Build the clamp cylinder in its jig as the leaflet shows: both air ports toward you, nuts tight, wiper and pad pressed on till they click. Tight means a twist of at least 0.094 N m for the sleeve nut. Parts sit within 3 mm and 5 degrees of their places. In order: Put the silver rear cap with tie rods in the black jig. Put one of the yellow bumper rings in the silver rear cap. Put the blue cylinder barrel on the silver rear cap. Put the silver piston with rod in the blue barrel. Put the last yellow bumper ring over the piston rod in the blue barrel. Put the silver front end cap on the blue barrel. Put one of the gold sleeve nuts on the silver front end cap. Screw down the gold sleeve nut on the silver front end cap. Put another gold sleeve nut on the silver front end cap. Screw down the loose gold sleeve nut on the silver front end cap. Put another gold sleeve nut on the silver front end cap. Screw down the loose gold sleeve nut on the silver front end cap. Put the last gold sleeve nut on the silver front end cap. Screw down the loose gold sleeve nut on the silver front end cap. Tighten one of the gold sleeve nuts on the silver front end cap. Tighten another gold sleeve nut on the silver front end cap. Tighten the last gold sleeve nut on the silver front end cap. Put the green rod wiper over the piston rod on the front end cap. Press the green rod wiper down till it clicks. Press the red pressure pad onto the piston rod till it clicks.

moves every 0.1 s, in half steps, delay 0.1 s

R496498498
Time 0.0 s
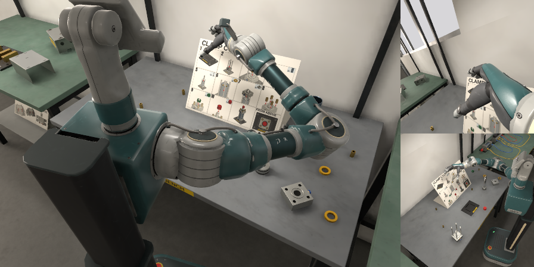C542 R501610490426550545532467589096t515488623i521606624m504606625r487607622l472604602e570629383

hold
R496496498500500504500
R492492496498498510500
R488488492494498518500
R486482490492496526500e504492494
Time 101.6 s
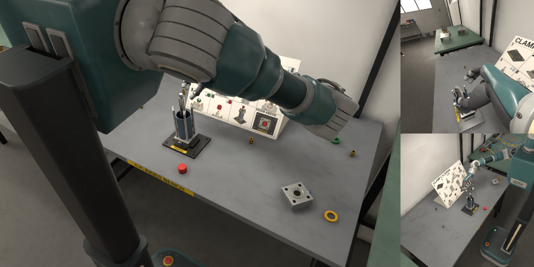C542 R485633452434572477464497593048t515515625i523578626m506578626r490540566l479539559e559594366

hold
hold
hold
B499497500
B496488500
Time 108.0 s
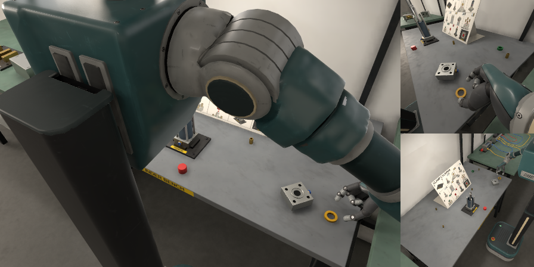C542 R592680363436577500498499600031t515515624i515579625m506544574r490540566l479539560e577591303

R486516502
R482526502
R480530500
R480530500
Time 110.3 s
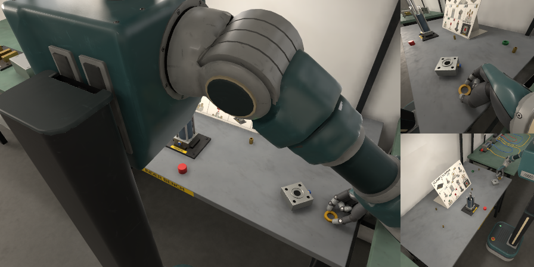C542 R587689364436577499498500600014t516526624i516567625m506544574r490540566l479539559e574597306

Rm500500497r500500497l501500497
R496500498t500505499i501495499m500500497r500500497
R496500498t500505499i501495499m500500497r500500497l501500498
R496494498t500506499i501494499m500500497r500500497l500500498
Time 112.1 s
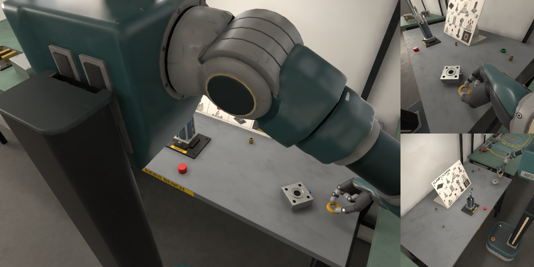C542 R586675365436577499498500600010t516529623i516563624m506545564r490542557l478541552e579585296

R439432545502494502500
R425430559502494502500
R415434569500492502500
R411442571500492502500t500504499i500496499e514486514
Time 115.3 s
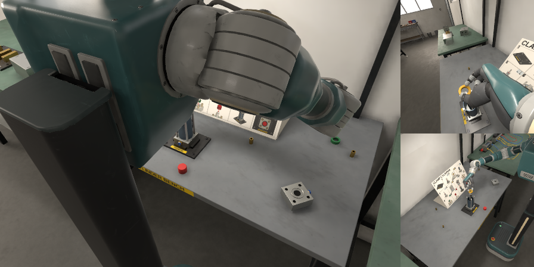C542 R478629450433570474464499593010t515529623i516563624m506545564r490543556l478542551e561596369

R496524498
R496532498e492508500
R498538500
R498548500
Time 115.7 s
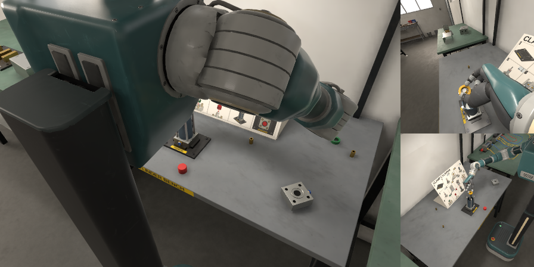C542 R478634450433570474464499593010t515529623i516563624m506545564r490543556l478542552e560598369

R498558500500500502500
R498564498498500504500
R500560500498500508500
R500552500496500510500
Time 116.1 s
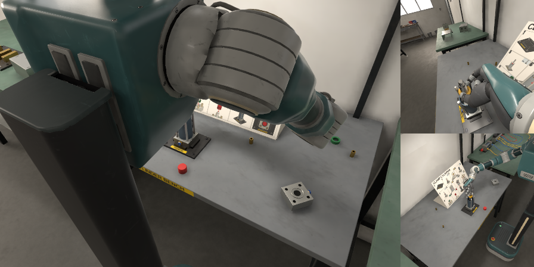C542 R479647451431567473463499593010t515529623i516563624m506545564r490543556l478542552e554604367

R500542502496500512500
R498530502496500512500t500506499i500496499
R496520500498500508500t500508498i501494499
Rt500509498i501493498m500500499l500500499
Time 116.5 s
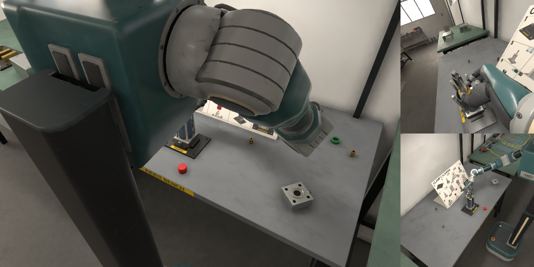C542 R479654451426561472464499593010t516529624i515563624m506545564r490543556l478542552e549608366

Rt500507498i501494498
R496500498t500509498i501493498
Rt501511497i502491497
Rt501513497i502489497
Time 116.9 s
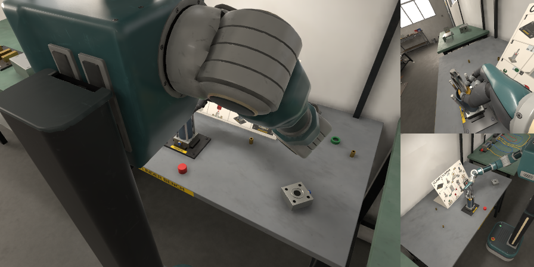C542 R479654451426561472464499593009t516529624i516563624m506545563r490543556l478542551e549608366

Rt501511497i502491497m500500501l500500501
Rt500504499i500498499m500501504r500498504l501499503
Rt499497500i499505500m500499508r501496506l501498507
Rt499494500i499508501m500499509r500499505l500499504
R496500500t499493501i499509502r500500503
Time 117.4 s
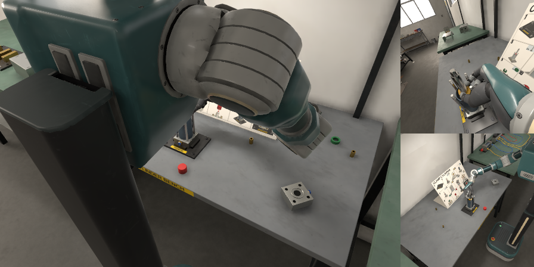C542 R479654451426561472464499593010t516529624i516563624m506545567r490541560l479540554e549608366

Rt500496501i499508502m500499504r500500502l500500502
Rt500499500i499508501m500500503r500500502
R496496500m500500503r500500502
R498490502i499508501r500500502l501500501
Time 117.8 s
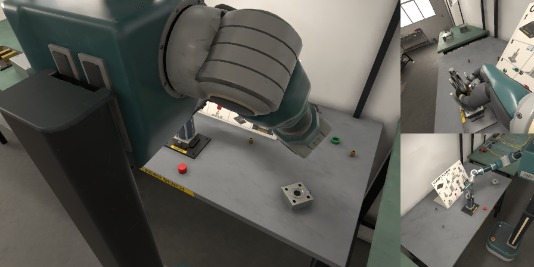C542 R479654451426561472464499593017t515524624i515568625m506543574r490540564l478540558e549608366

R498478502r500500502
R500460502500500500500l500500501
R500440502m499500500l500499501e530476506
R502426502500500500500
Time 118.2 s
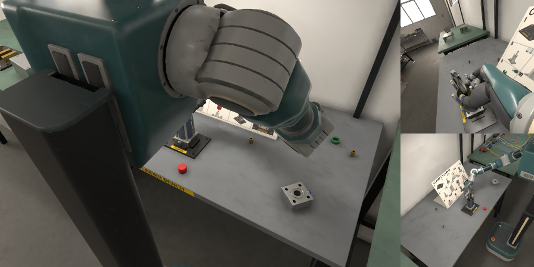C542 R480651451426561472463499593018t515523624i515570626m506544575r490540566l479540559e550607366

R506416500m500500499
R516424488i500501499
R530438472500500498500i500496499
R551462457500502498500
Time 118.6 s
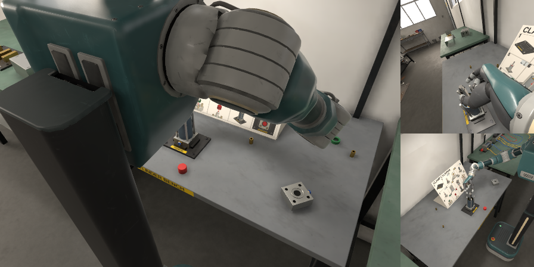C542 R482634450426561472463499593020t515523624i515574626m506544575r490540566l479539560e561600365

R569486443502502496500i500497500
R581508433502502496500e553488425
R587518429502502496500
R589524429500502496500
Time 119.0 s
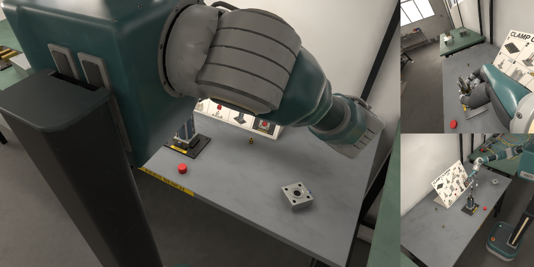C542 R495632440427564474465499594019t515523624i515571625m506543574r490540566l479539560e569598354

R587528427500502496500
R587530427500502496500
R587530429502502496500
R587532431502502494500e523480426
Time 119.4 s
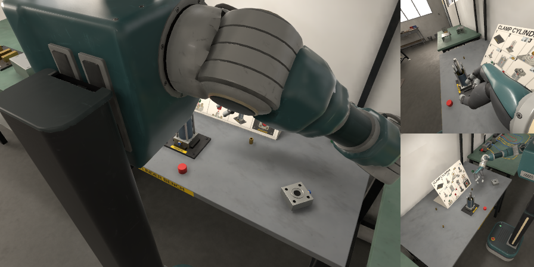C542 R516638424429566476467499594019t515523624i515571625m506543574r490540566l479539560e578595333

R587534429e521478430
R587536429500502496500e515478436
R587538429500502496500
R585540431502502494500
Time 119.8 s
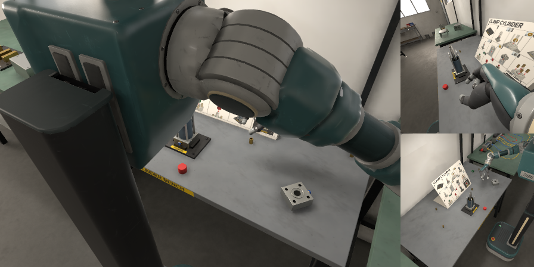C542 R534645410431569478469499595019t515523624i515571625m506543574r490540566l479539560e581591319

R585544431502502494500
R583546433
R581550433500502496500
R579554437500502494500
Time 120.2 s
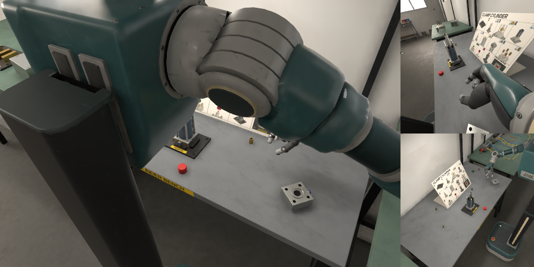C542 R550653398432571480470499595019t515523624i515571625m506543574r490540566l479539560e581589312

R575562439500502494500e496502490
R565564447
R551562457500500496500
R534552471
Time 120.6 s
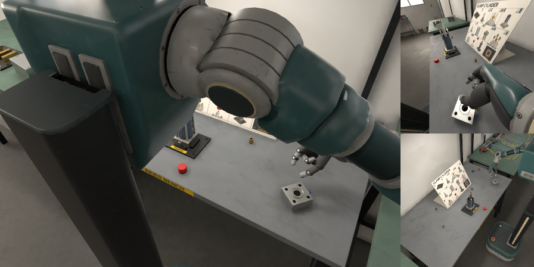C542 R566665386434573481471499596019t515523624i515571625m506543574r490540566l479539560e580590309

R518540480
R508524490500500498500
hold
hold
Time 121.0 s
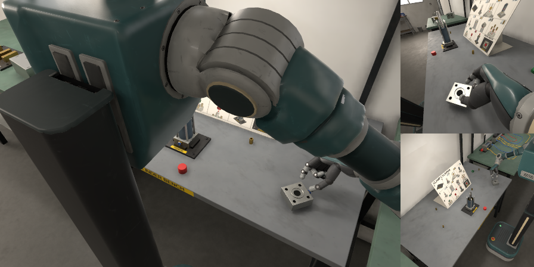C542 R571674382435574481471499596019t515523624i515571625m506543574r490540566l479539560e578594312

hold
Rt500499501i500501501
Rt500492502i501510502m499501510
Rt500479502i503520502m498514535
Rt500472499i506527499m498537547
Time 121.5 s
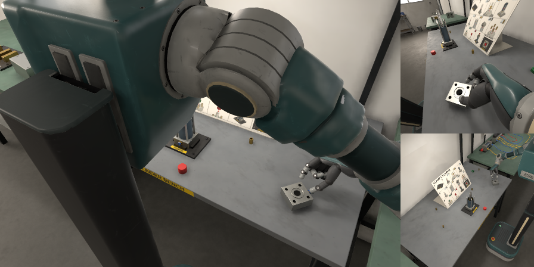C542 R571674382435574481471499596035t515514626i516582628m505545590r490540566l479539560e578594312

Rt500474497i506521497m499557536
Ri506514497m502542515
Ri503506498m502526501
Rm502511499
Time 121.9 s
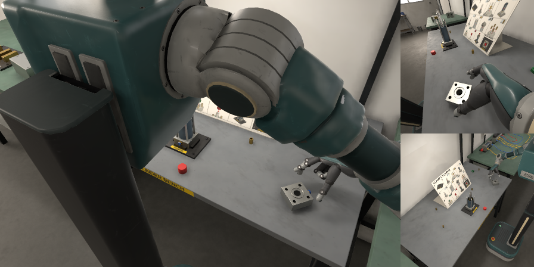C542 R571674382435574481471499596096t515489623i523604625m505598626r490540566l479539560e578594312

hold
hold
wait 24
R492508498t500504501i500496501m500498500
R486518498t500506501m500499500
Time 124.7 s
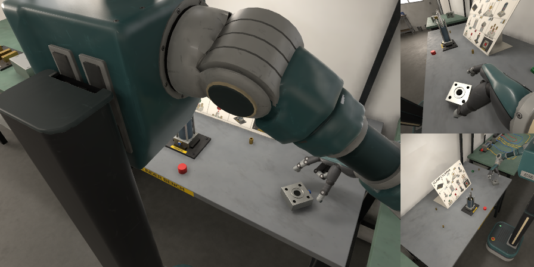C542 R571674382435574481471499596096t515489623i523605624m507606625r490540566l479539560e578594312

R478534496t500509503i500494502m500497501r500500499l500500499
R476542494t500501500i500499500m500496500r500499500l501500500
R474546494t500498500r500500501
R478538494r500500501
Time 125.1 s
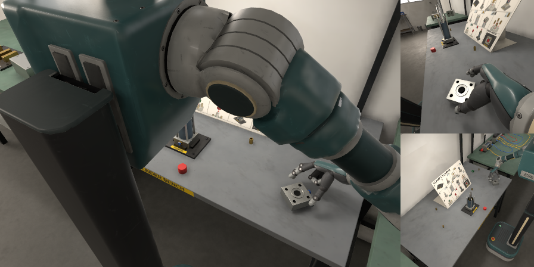C542 R568681381435574481471499596091t515495625i523600626m507602626r490540566l479539559e575597313

R484526496
R490514498
R494506500
hold
